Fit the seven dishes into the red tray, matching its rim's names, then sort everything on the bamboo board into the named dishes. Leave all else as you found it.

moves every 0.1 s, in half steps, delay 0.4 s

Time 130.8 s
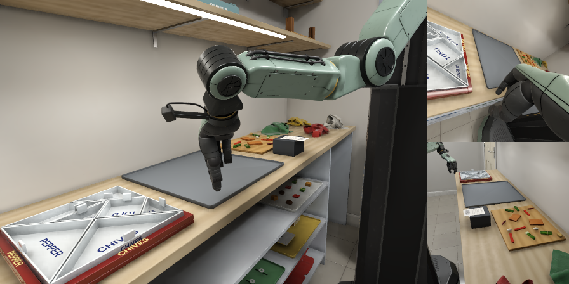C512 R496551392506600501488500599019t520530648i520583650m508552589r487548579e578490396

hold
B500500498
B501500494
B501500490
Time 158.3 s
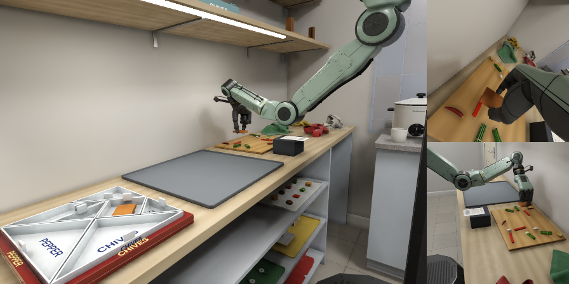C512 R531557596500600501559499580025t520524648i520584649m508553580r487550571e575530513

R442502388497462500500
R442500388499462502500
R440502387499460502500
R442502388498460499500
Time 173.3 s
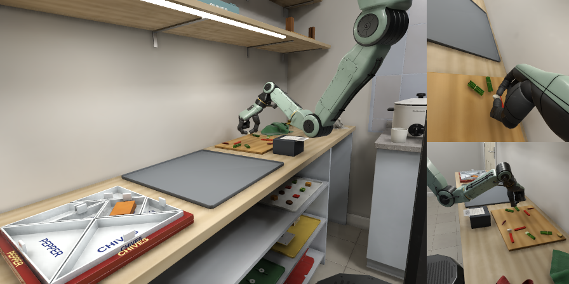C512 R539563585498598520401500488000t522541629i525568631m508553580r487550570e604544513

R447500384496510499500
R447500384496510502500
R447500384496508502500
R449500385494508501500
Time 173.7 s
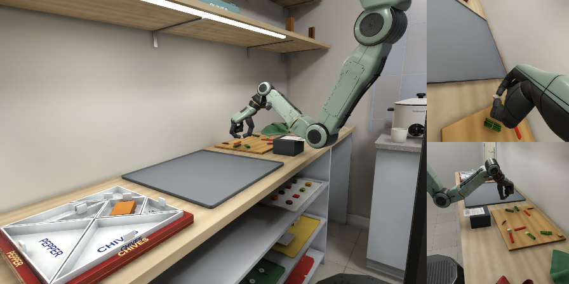C512 R528563559500599517400500496000t523541629i525568631m508553580r487550570e602551498

R449500385494510501500
R449502385494510501500
R447500384496508502500
R446500386496508502500
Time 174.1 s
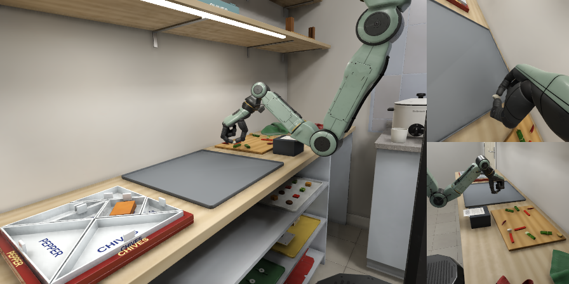C512 R518563536501599515400500503000t523541629i525568631m508553580r487550570e601554485

R449500385494510501500
R449500385494510501500
R449500385496510502500
R447500384496510502500
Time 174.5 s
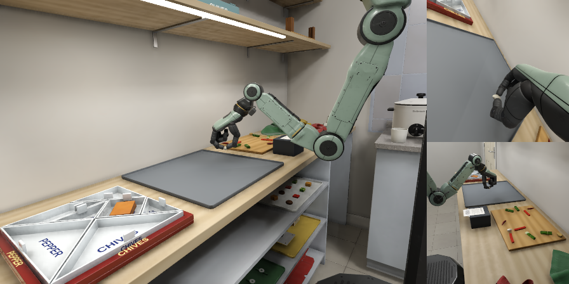C512 R504563507501599511401500511000t523541629i525568631m508553580r487550570e599555476

R447498384496508502500
R447498384496508502500
R449500385496510502500
R449500385496510502500
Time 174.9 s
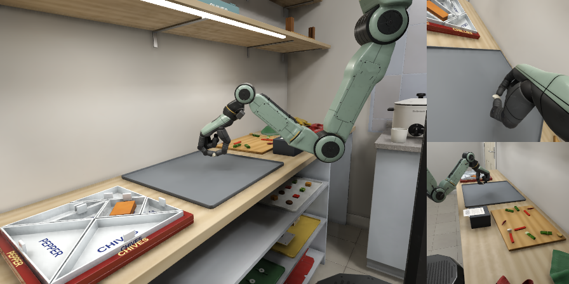C512 R493563481502600508402500519000t523541629i525568631m508553580r487550570e593554467

R449498385496508502500
R449498385496508502500
R449500385496510502500
R449500385496510502500
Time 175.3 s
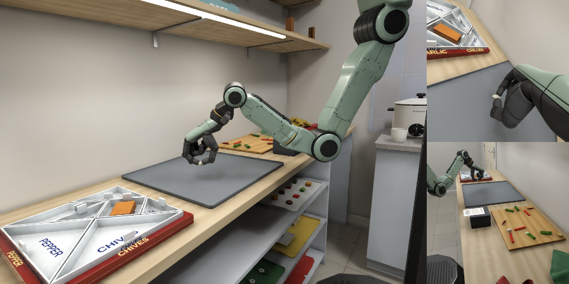C512 R481563455502600506404500527000t523541629i525568631m508553580r487550570e584550458

R448498387495508504500
R451500392495508504500
R460508411496508502500
R471522438
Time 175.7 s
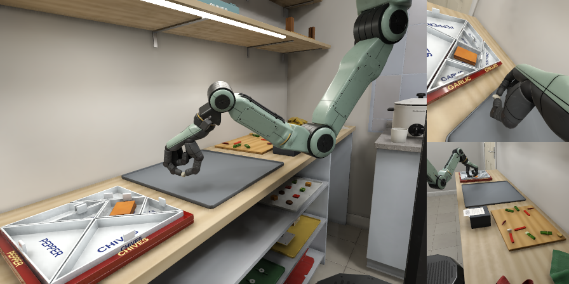C512 R470563429502600503406500534000t523541629i525568631m508553580r487550570e573542445

R485538470498502503500
R495546494
R500542503
R500528503i500497498m500501499
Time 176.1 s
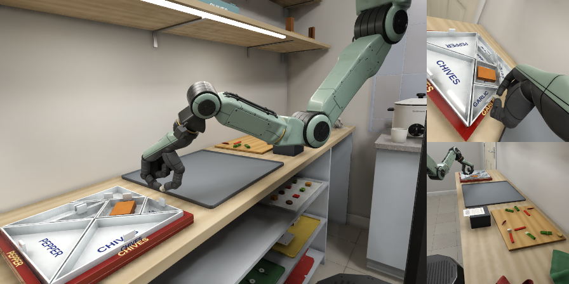C512 R459564406501600501409500541000t523541629i525568631m508553580r487550570e563530432

R500514503t500502499i500498498m500501500r500500501
Rm500500501
Rm500499502r500499502
hold
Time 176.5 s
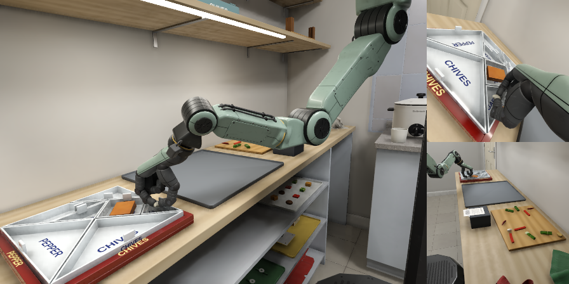C512 R457572402500600500409500541000t523541629i525568631m508553580r487550570e563529431

R500500500
Rt500502500i500498499m500500501
R500498500t500501500i500499500
Rt500499500i500501500m500500499
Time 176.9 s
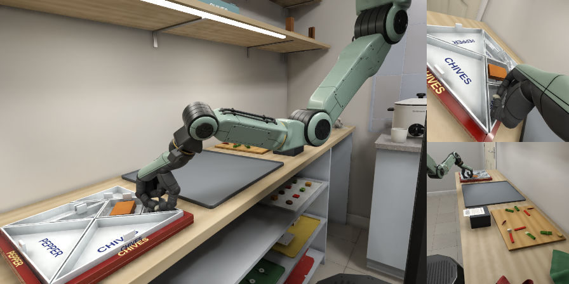C512 R457574402500600500409500541000t523541629i524568630m508552581r487550572e563530431

R500496500m500500499
R500494500
R502478501t500498500i500501500
R502456504t500496500i499506500m500500504r500499503
R508448520498504499500t500494500i499509500m500500506r500499505
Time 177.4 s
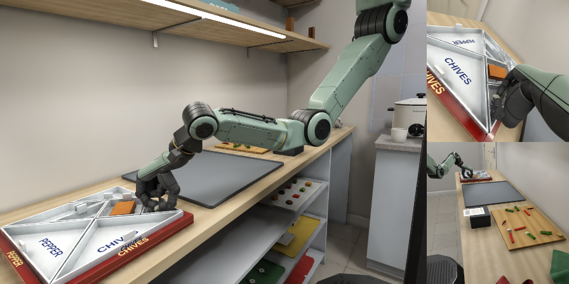C512 R457574402500600500409500541001t522541629i524569631m508552581r487549572e563530431

R517456542498510499500t500496500m500500507r500499506
R531476574500518500500
R543492602499524502500m499500503
R551500615497528500500r500500501
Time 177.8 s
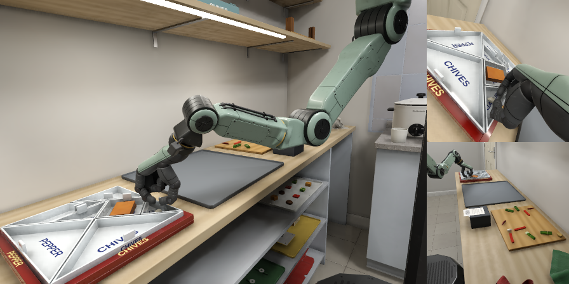C512 R457569402499600500409499541004t522538629i524571630m508552581r487549573e563530431

R553502619497530500500
R551502619498530499500
R551504619498528499500
R552502620499528502500
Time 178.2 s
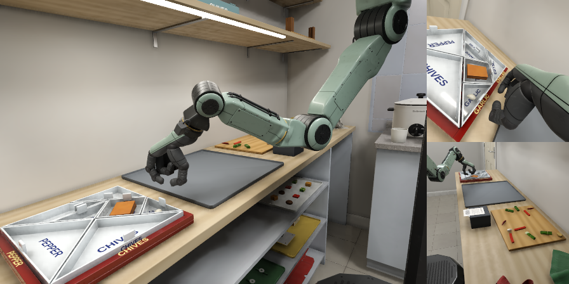C512 R464562417498600499415499552012t522535629i523578630m508552588r487548579e567536437

R554502621499530502500
R552502620500530500500
R551502619500530500500
R552502620500530500500
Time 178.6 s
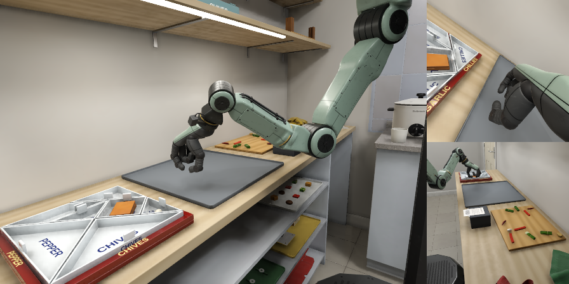C512 R475563443496600496428500570012t522535629i524578630m507552589r487548579e576544448

R552502620499528502500
R552502620500528503500
R552502620502530501500
R553502619502530501500
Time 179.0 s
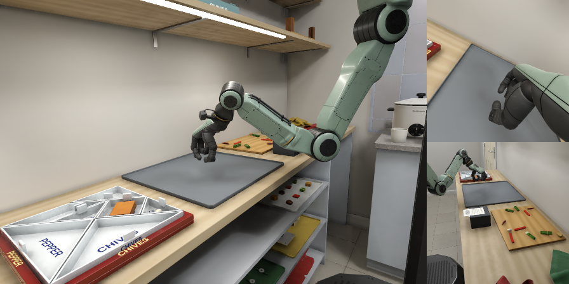C512 R486563469493600495445500584012t522535629i524578630m507552589r487548579e583550458

R552502617500530503500
R552502620500530503500
R552500620502530501500
R552500617502530501500
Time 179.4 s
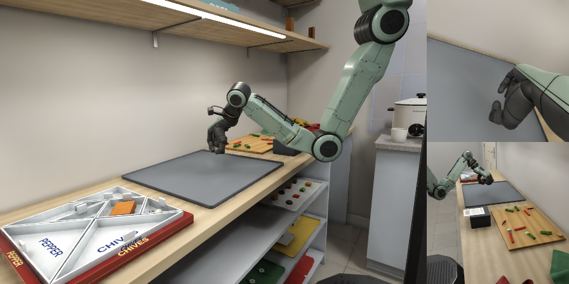C512 R498563496491599496465500594012t522535629i524578630m507552589r487548579e590553466

R552502617500528503500
R551502619502528504500
R552500620503530502500
R553500619503530502500
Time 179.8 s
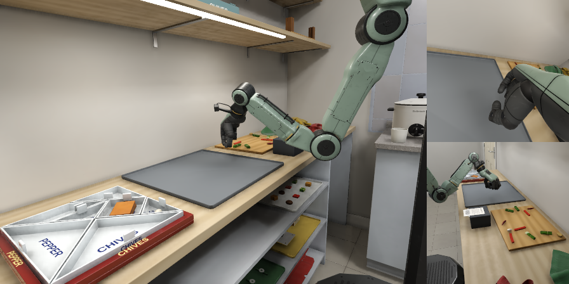C512 R509563522488599498486501599012t522535629i524578630m507552589r487548579e593554474

R552500617503530502500
R552502617503530502500
R552500617502528504500
R551500619502528504500
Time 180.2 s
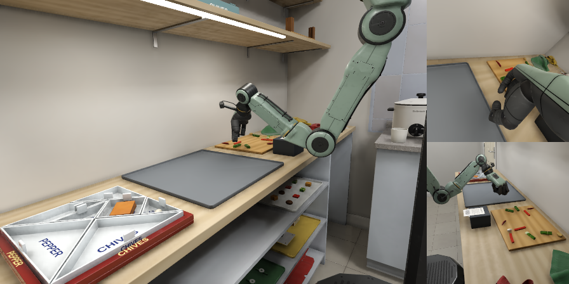C512 R520563548485599500508501600012t522535629i524578630m507552589r487548579e594553482

R551500619503530502500
R552500617503530502500
R552500617503530502500
R549500618504530501500
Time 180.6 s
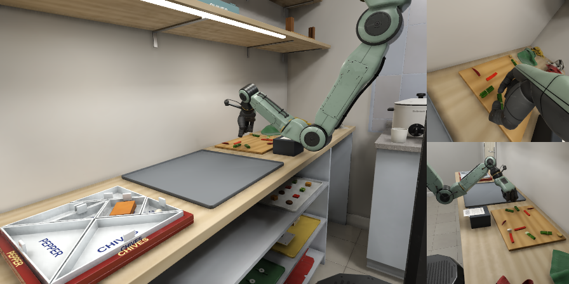C512 R532563574483598504529501596012t522534629i524578630m507552589r487548579e594550493

R550502616504528501500
R550506616505528503500
R550508613505528503500
R544514600504526501500
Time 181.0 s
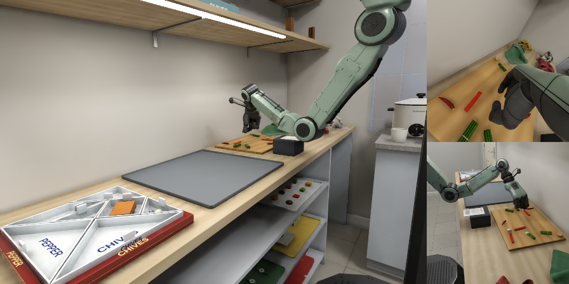C512 R543563600482598509550502587012t522535629i524578630m507552589r487548579e592543507

R536522584504522501500
R530528572504518501500
R523536553504512501500
R516542533504508501500
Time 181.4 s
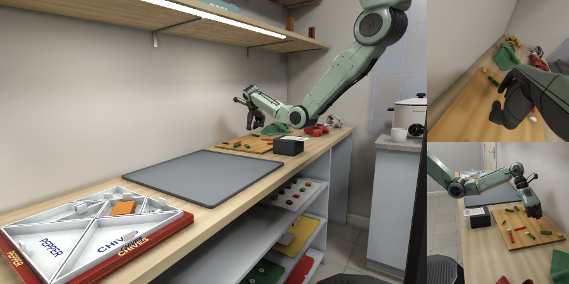C512 R554564626483598514567501574012t522534629i524578630m507552589r487548579e591532523

R506530516
R499510504502502501500
hold
R498500499
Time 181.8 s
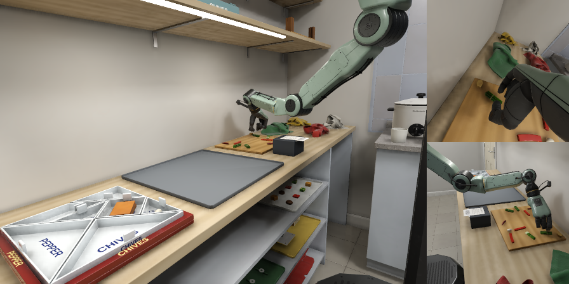C512 R561570642485597517576501564012t522534629i524578630m507552589r487548579e590521534

Rt500498500i500501500
Rt500497500i499503500
R500504500t500497500
R500510500
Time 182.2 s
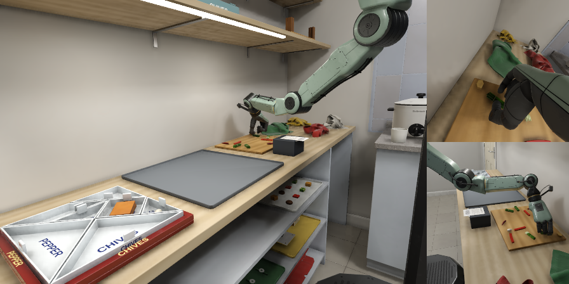C512 R562574644484597519578500563012t522534629i524578630m507552589r487548579e590520535

R502518501
R502522501
R500520500
R500512500
hold
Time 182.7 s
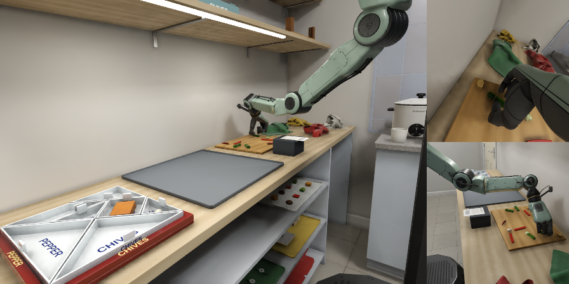C512 R562575644484597519578500563016t522532629i523581630m507552589r487548579e590520535

hold
Rt500503500i500497500
Rt500505500i501496500
Ri501496500
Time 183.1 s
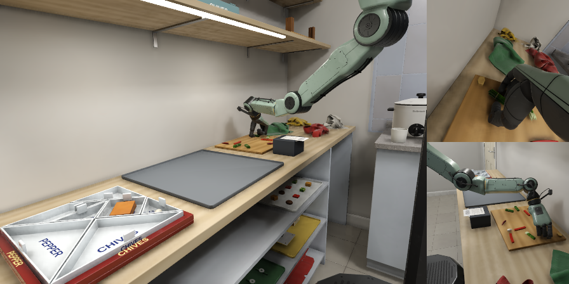C512 R562579645484597519578500563016t522532628i523581630m507552589r487548579e590519535

Ri501496501
Ri500496501
Ri500496500
Rt500502500i500495500
Rt499503500i500495500
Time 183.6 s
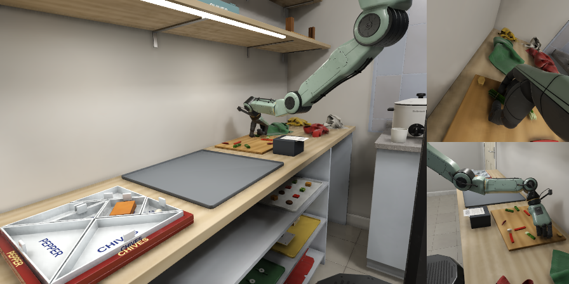C512 R562579644484597519578500563012t523534628i524578630m507552589r487548579e590519535

Rt500501500i499500500
Ri500499499
Rt500501499i500498498m501500497r500500497
Rm501500496r500500496
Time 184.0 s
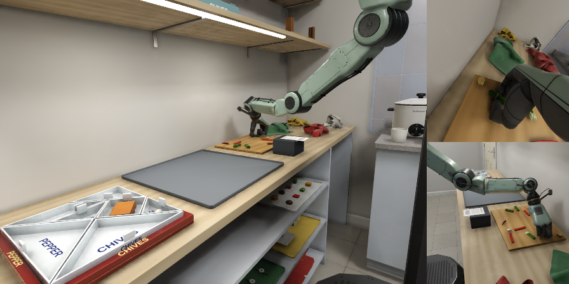C512 R562579645484597519578500563007t523537628i524573630m507552589r487548579e590519536

R500500497t500502500i500497499
R500494500m500500496r500500497
R500486500m500500496r500500497
R500478500t500503499i500498500m500500496r500500497
R500476500m500500497r500501497
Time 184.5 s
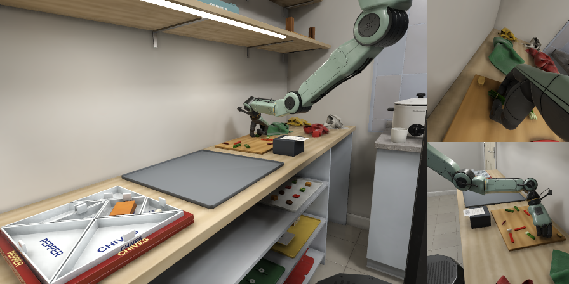C512 R562579645484597519578500563005t523538628i524572630m508552588r487548578e590519535

R500478500t500501500m500501498
R500486500t500501500m500501500r500501500
R500494500i500498500m500500501
Rt500502500m500500502
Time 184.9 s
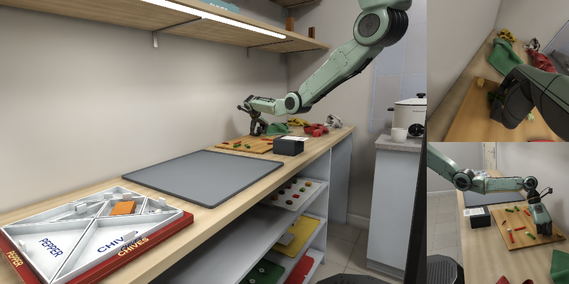C512 R562576644484597519578500563004t523539628i524570630m508552582r487548573e590520535

Rr500500501
Ri500497499
R496488495500498500500t500503499
R492468484501496498500
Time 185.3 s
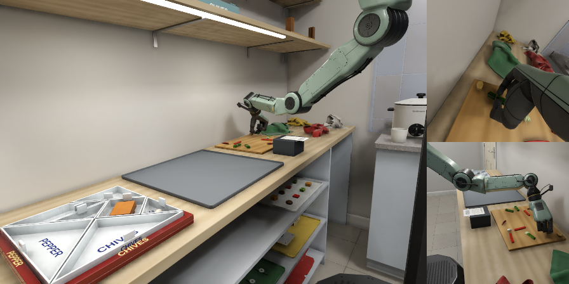C512 R562573644484597519578500563004t522539628i524570630m508553581r487549572e590520535

R486460468501492498500
R478466445500488500500
R470474432497484500500
R463482420498480499500
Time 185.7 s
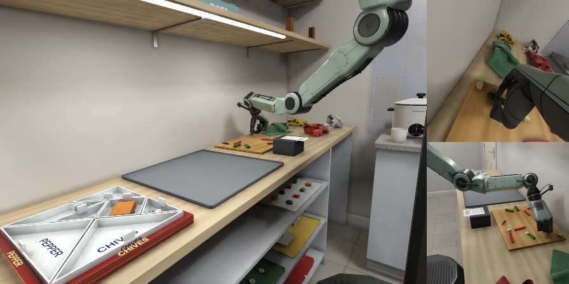C512 R562572644484597519578500563003t522539629i524570631m508553582r487549573e590520535

R457490406500476500500
R451496389500472500500t501504498i501496498m500500499r500501499
R448498383498470499500m500500498
R447500381497470500500r500501498
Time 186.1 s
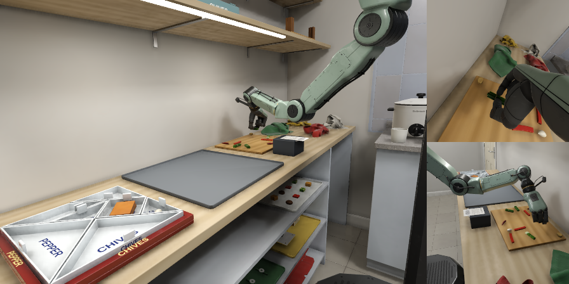C512 R557564633483597518572500570003t522539629i524570631m508553582r487549573e591529527

R446502383497470500500t500504499m500500498
R447504381498470499500
R447502381498470499500
R447502381497470500500
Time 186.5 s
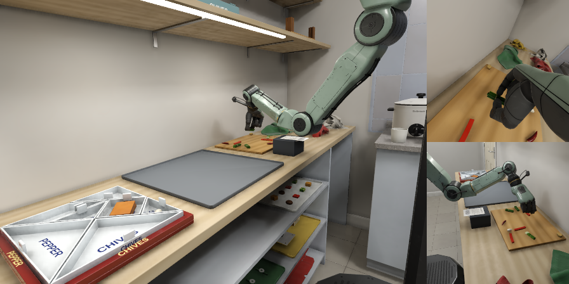C512 R546562610480597515556499583003t523540628i524570631m508553581r487550572e592541511

R446502383497470500500
R446502383497470500500
R446502383497470500500
R446502383497470500500
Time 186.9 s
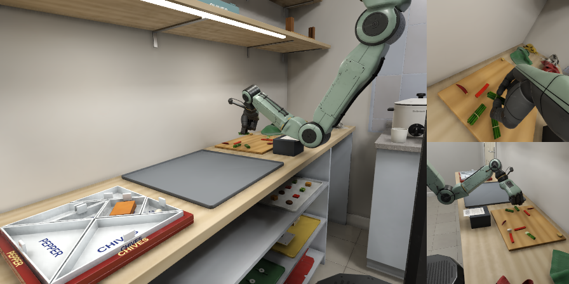C512 R534563584478597510536499593003t523540629i524570631m508553579r487551571e595549496

R445502380497470500500
R445502380498470499500
R446502383498470499500
R446500383497470500500
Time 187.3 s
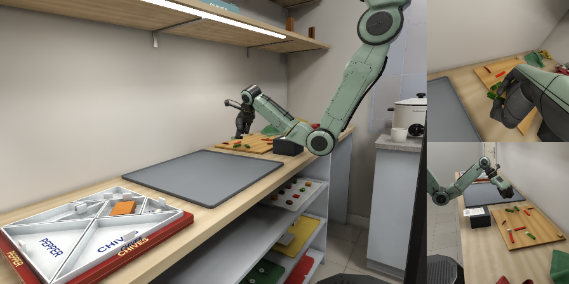C512 R523563558476597504515499599003t523540629i524570631m508553579r487551571e597553484

R445500380497470500500
R445502380497470500500
R444502382497470500500
R444500382499470502500
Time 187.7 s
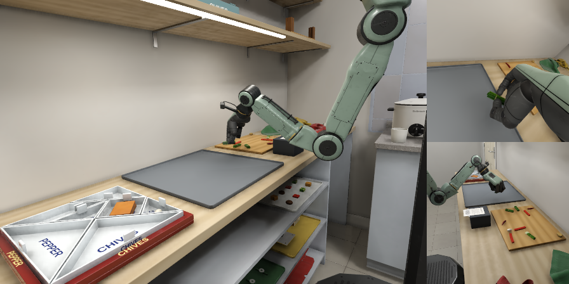C512 R511563531477597499493499600003t523540629i524570631m508553579r487551571e598555475

R444500382499468502500
R444500382497468500500
R444502382497470500500
R444500382499470502500
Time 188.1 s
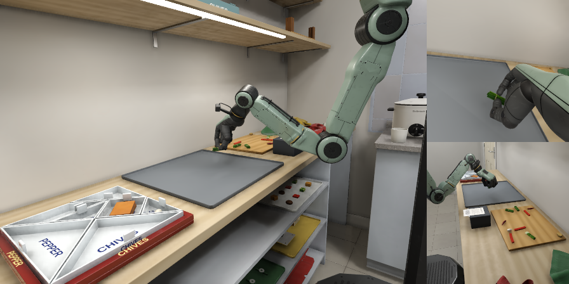C512 R499563505478597493471500596003t523540629i524570631m508553579r487551571e596555469

R445500380499470502500
R445500380497470500500
R444500382498470499500
R444500382499470502500
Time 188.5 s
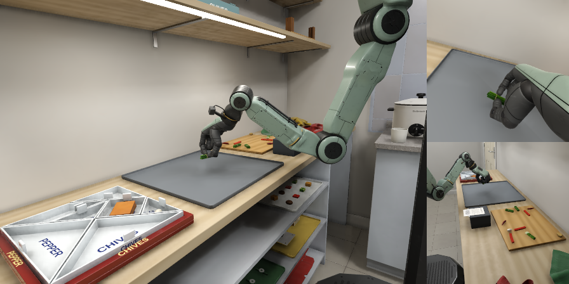C512 R487563478480597488450500586003t523540629i524570631m508553579r487551571e591553462

R445500380499470502500
R445500380497470500500
R444500382497470500500
R444500382499470502500
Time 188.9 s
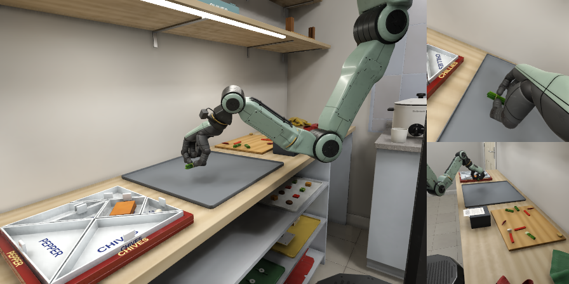C512 R477563455483597485434500575003t523540629i524570631m508553579r487551571e583549455

R444498382498470503500
R445498380498470503500
R446500383499472502500
R448500390499474502500
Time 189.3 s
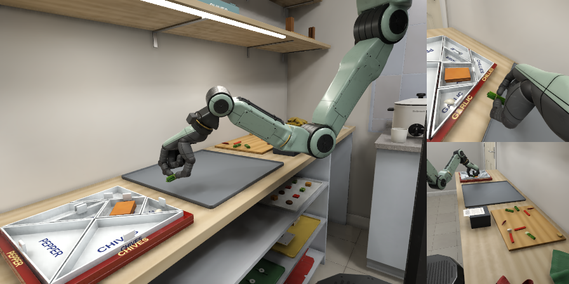C512 R463563426488597481417501556003t523540629i524570631m508553579r487551571e573543446

R454498402498476503500
R460498411498478503500
R466512427497482500500
R475532445499486502500
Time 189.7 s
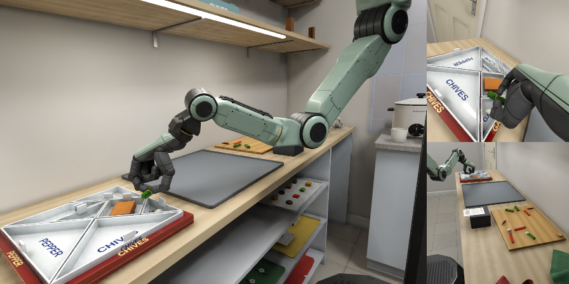C512 R451563399492597479407501536003t523540629i524570631m508553579r487551571e562531436

R486548468498492503500
R494558488
R498552499499500502500
R499540502
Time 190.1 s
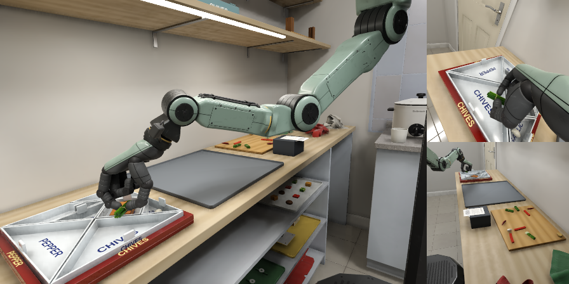C512 R442564380496597477402501520003t523540629i524570631m508553579r487551571e553517428

R499524502
Rt501503499i500497499
hold
Rt501504499
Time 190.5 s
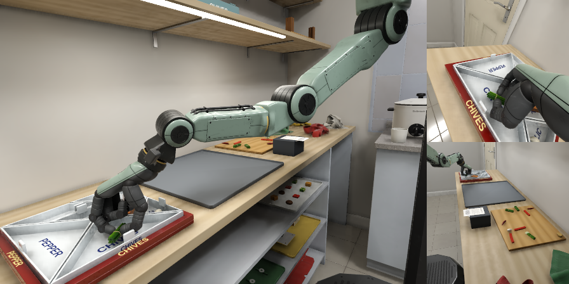C512 R441576375497597477401501516003t523540629i524570631m508553579r487551571e550512425

hold
Rt500502499i500499499
Rt500499500i500500499
R502506501i500501500
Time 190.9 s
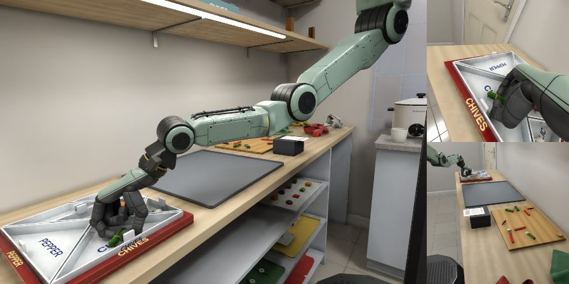C512 R440578375496597476401500516002t523540628i524569630m508553579r487551571e550511425

R502504501
R500490503t500499500i500501500
R500470503t500498500i500502500
R500450500t500494500i499506500m500500501r500500501
R500438500t500491501i499510500m500499505r500499505
R502440501t500494501m500500507r500499506
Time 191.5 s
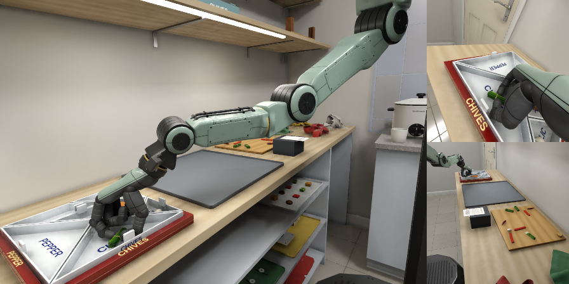C512 R440578375496597476401500516004t523539628i524570630m508553579r487551571e550512425

R500452500t499498500m499500507r500499506
R500472500t500501500m499500505r500499504
R500488500m500500503r500499503
Rm500500502
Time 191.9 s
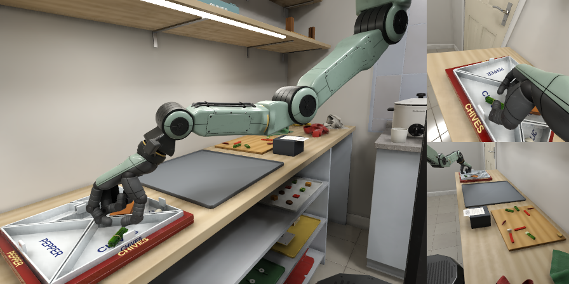C512 R440568375496597476401500516012t523533628i524576630m508553581r487550572e551513426

hold
Rt500499500
R506498516t500497500i499503501
R517498542501502498500
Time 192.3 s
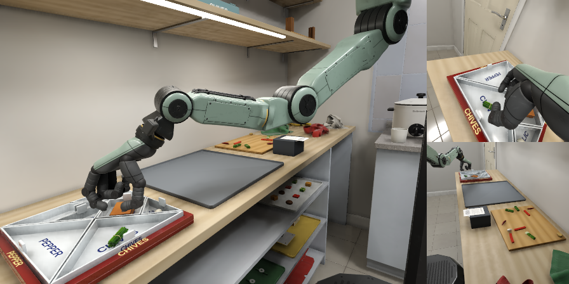C512 R440561375496597476401500516016t522532629i523581630m508552588r487548579e551513426

R529500567503504500500
R534500583504506501500i500501500
R540500597506506499500
R544498607505506496500
R547500614505508496500
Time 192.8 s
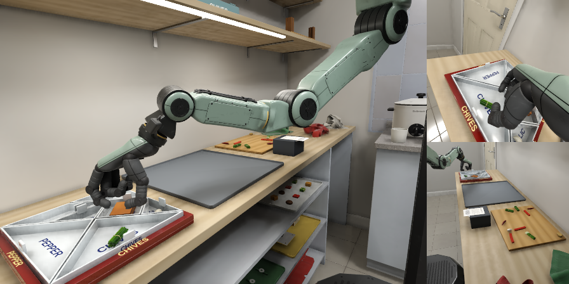C512 R442561380496597477401500517019t522529629i523583631m508552589r487548579e552517428

R547500617507508497500
R549500618508506496500
R549500618506506495500
R547500617505508496500
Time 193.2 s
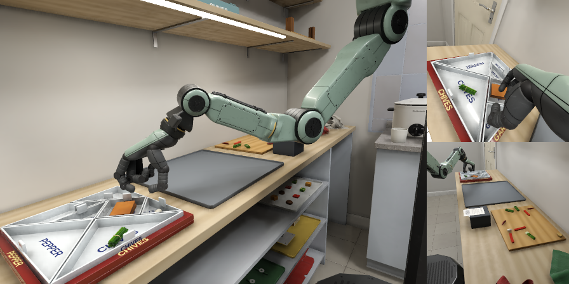C512 R451561401495598480402499521020t522529629i523584631m508552589r487548579e561531438

R547498617507508497500
R549498618508508496500
R549500618508508496500
R547500617507506497500
